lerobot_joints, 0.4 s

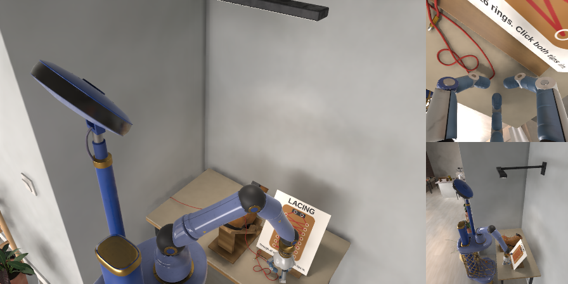R joints 50 48 11 103 -16 30 56, 402 -307 832, 0 1 -100, 9 -100 -1, 26, tips 0 -21 132, 18 10 133, -19 10 133. Torso joints 590. Base. Camera -517 -618 2174, 65 50 -57, 62 -79 2
{"j1.pos": 50.4, "j2.pos": 48.4, "j3.pos": 10.7, "j4.pos": 103.5, "j5.pos": -15.9, "j6.pos": 30.0, "j7.pos": 55.8, "grip.pos": 19, "thumb_x.pos": 0.0, "thumb_y.pos": -21.4, "thumb_z.pos": 132.5, "index_x.pos": 18.1, "index_y.pos": 10.5, "index_z.pos": 132.9, "middle_x.pos": -18.5, "middle_y.pos": 10.3, "middle_z.pos": 132.8, "t1.pos": 590.2, "forward.pos": 0.0, "left.pos": 0.0, "turn_left.pos": 0.0}

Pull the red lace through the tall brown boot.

{"j1.pos": 49.0, "j2.pos": 52.1, "j3.pos": 9.4, "j4.pos": 102.8, "j5.pos": -16.2, "j6.pos": 26.9, "j7.pos": 56.4, "grip.pos": 19, "thumb_x.pos": 0.0, "thumb_y.pos": -21.5, "thumb_z.pos": 132.9, "index_x.pos": 18.9, "index_y.pos": 10.2, "index_z.pos": 132.9, "middle_x.pos": -18.6, "middle_y.pos": 10.4, "middle_z.pos": 132.8, "t1.pos": 590.2, "forward.pos": 0.0, "left.pos": 0.0, "turn_left.pos": 0.0}
